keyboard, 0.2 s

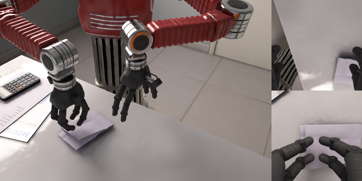R -192 560 536, -2 100 1, 69 0 73, 9, tips 18 -13 146, 18 12 145, -18 11 145, -18 -13 146. L 5 535 595, 0 100 0, -68 0 -73, 126, tips 18 74 147, 18 -74 147, -18 -74 147, -18 74 146. Camera 620, 1 63 78, 100 -1 0

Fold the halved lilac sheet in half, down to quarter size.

R> d4 f14 s6 l1 x9 thumb 0 5 -2 index 0 -8 -3 middle 0 -8 -4 ring 0 9 -4 L> a1 r1 s1 e1
